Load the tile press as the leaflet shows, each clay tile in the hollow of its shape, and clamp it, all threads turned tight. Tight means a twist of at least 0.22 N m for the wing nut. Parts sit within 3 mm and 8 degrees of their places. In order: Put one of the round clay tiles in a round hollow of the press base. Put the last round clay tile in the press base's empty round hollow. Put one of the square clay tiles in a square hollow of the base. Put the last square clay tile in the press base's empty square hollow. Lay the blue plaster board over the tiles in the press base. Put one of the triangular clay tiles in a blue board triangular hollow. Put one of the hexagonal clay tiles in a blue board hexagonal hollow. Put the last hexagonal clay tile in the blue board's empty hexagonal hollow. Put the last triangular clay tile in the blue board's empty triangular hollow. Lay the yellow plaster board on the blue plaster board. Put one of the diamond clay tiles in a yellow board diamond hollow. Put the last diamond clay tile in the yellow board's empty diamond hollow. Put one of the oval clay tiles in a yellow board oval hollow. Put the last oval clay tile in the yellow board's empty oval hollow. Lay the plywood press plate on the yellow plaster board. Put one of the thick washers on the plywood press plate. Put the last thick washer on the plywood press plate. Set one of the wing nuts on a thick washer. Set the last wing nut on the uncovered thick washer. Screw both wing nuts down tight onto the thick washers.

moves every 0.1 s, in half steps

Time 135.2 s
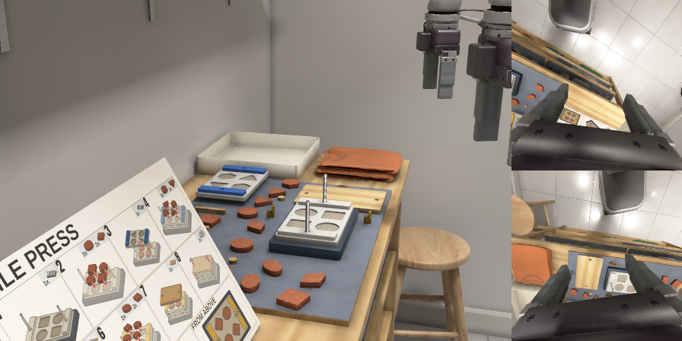C518 R595567581501600500504500400094e617444572 L572553433500600501504501400094e616444448

R502498499 L502498499
B504499496
B514498485
B528496471
B540494458
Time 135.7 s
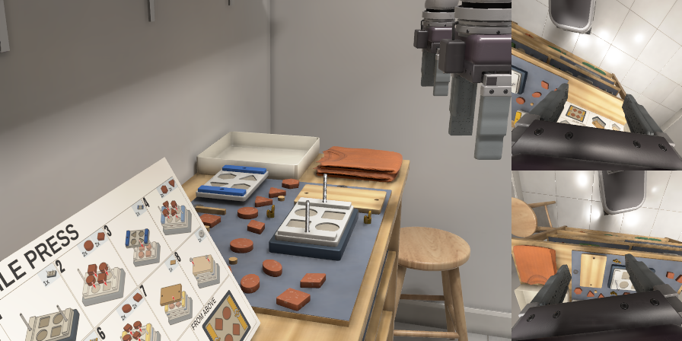C518 R593566585500600500498500400094e614444574 L562552439499600501498501400094e607444451

B549491449
B554490444
B556489441
B554490443
B548491449
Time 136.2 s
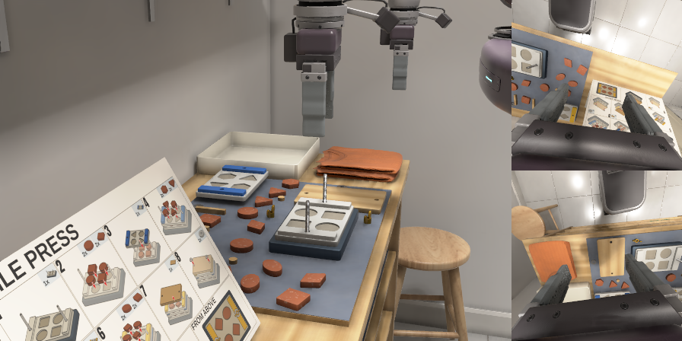C518 R579567606501600499477500403094e601444590 L518553470500600500477500403094e568444470

B538494460
B526496472
B513498486
hold
hold
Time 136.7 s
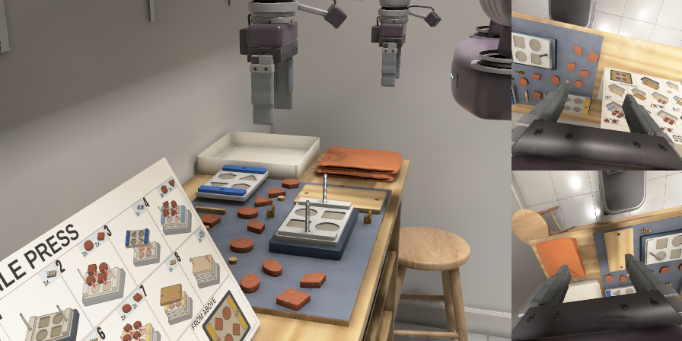C518 R578567614501600499470499405094e596443597 L507553481500600500471500404094e554444481

hold
hold
hold
hold
hold
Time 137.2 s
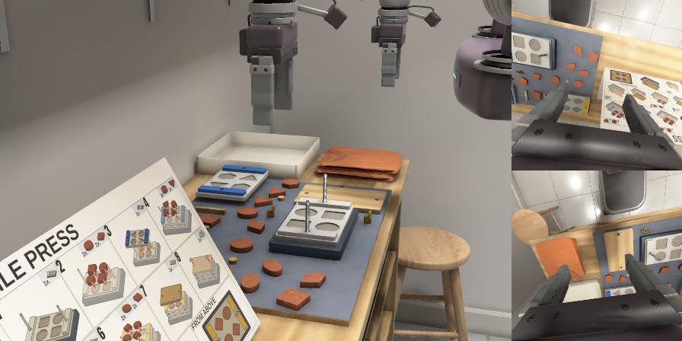C518 R577567614501600499470500404094e596444597 L507553481500600500471500404094e553444481

R506498498
hold
R501498498500500500467 L502498499500500500467
R486500493500494500500 L497504513500506500500
R470502487498488501500 L491508529500514500500
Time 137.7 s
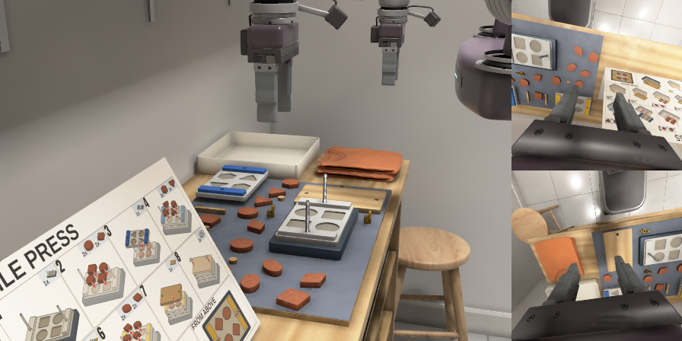C518 R576567612501600499473500404061e595444597 L507554483500600500468500405061e553445481

R441502474499478502500 L486516557500528500500
R416504462499468504500 L479524584500542500500
R395504453497458505500 L472532605501552502500
R385506448495454505500 L468536616502558501500
R379506443495452505500 L469536624502562501500
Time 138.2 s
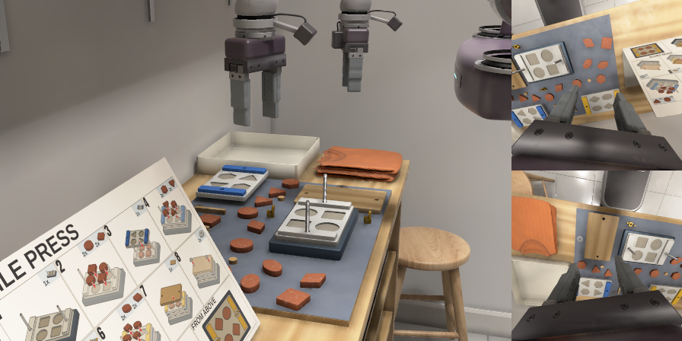C518 R550569602499600497507497400061e583448591 L500562508500600500431500428061e545452494

R377504441498452507500 L469536626502564501500
R378504443498452507500 L471534617502558501500
R378504443496450509500 L474530606502552501500
R379504443496452509500 L482522579502540501500
R380504445498452509500 L489514553502528501500
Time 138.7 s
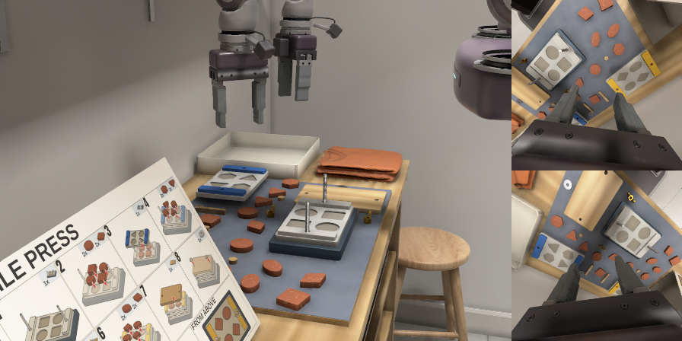C518 R517570587496600494549497413061e566459583 L493570535500600500406500466061e539465510

R387504447500454508500 L495508526502514501500
R398504450500460508500
R420502463500468508500
R446500475500478506500 L502496499500500500500
R472500487499488504500
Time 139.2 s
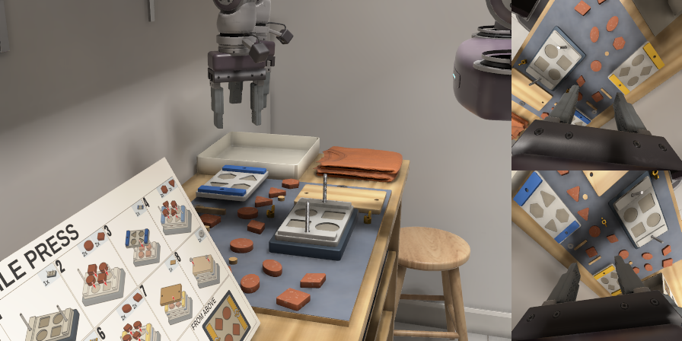C518 R495572577494600493573499431061e555472577 L492570537500600501405500470061e538467512

hold
hold
L504498499
hold
hold
hold
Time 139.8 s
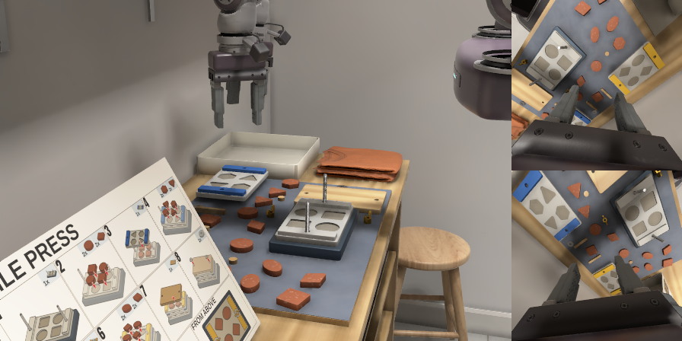C518 R495572577493599492573500432061e555473577 L492570537500600501405500470061e538467512

R504496501 L504496499
hold
hold
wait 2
R502500499 L502500499
R502506499e496512501 L502506499e496510501
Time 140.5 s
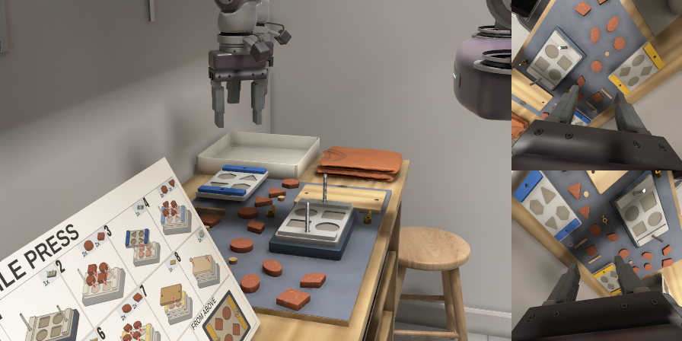C518 R495572577493599492573500432061e555472577 L492570537500600501405500470061e538466512

R502516499e498522501 L502516499e498520501
R502528499e498532501 L502528499e498532501
R502538499e496540501 L502538499e498540501
R502546499e494546502 L502546499e494546502
R502542499e496544501 L502542499e496544501
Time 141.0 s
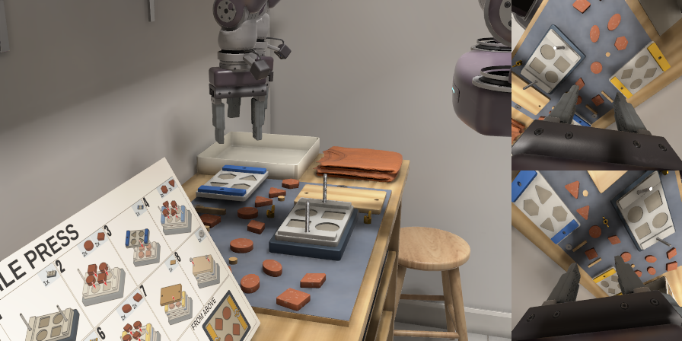C518 R495581577493599492573500432061e554481577 L492579537500600501405500470061e537475512

R502536499e498540501 L502536499e498540501
R504532499e500538500 L502532499e498538501
R504534499e498540501 L504536499e498540501
R502534499e498542501 L504536499e498540501
R502534499e498540501 L502534499e498538501
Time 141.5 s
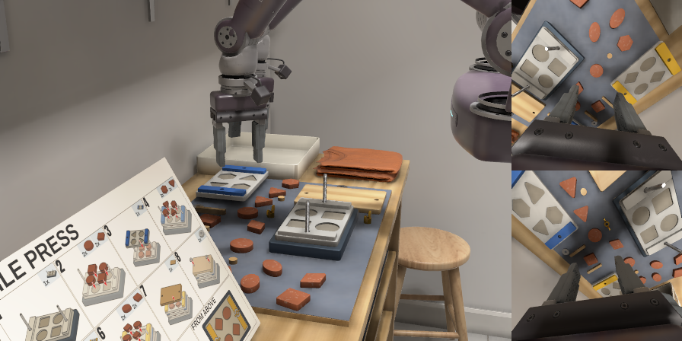C518 R495591577493599492573500432061e554491577 L492589537500600501405500470061e537485513

R502534499e498540501 L502534499e498540501
R502534499e498540501 L502534499e498540501
R502536499e498540501 L502534499e498540501
R502534499e498540501 L502536499e498540501
R502534499e499540502 L502536499e498540501
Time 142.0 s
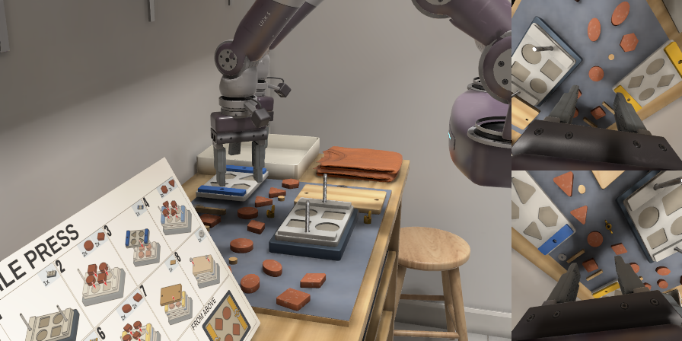C518 R495601577493599492573500432061e554501577 L492599537500600501405500470061e537495513

R502534499e499540502 L502536499e498540501
R502534499e499540502 L502532499e498538501
R502534499e499538502 L502532499e500538500
R502532499e499538502 L502532499e500538500
R502532499e499538502 L502534499e498538501
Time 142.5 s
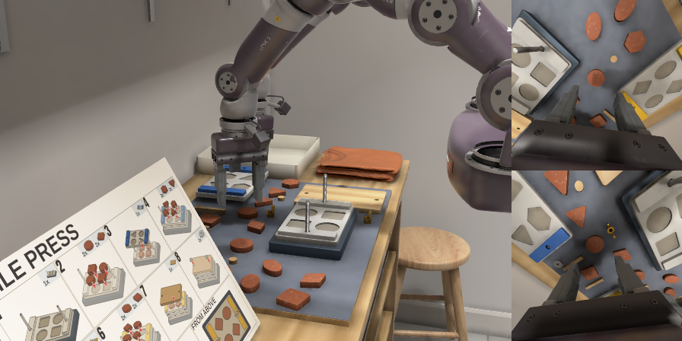C518 R495610577493599492573500432061e554510577 L492609537500600501405500470061e537504512

R502534499e499540502 L502534499e498538501
R502536499e498540501 L502536499e498540501
R502534499e499540502 L502534499e498538501
R504534499e499538502 L502532499e498538501
R502532499e499538502 L502532499e500538500
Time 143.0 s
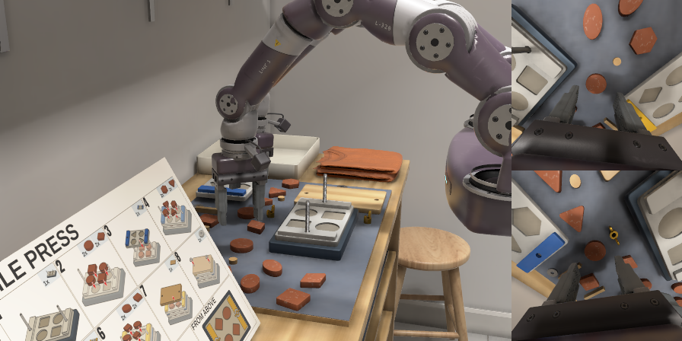C518 R495620577493599492573500432061e554520577 L492619537500600501405500470061e537514512

R502528499e501536502 L502528499e502534499
R502518499e502528501 L502520499e502528499
hold
hold
hold
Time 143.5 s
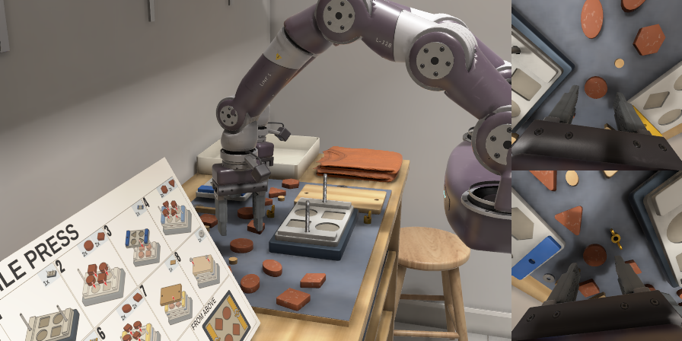C518 R495624577493599492573500432061e555525577 L492623537500600501405500470061e538519512

hold
hold
L504514501
L504528501
L504536501
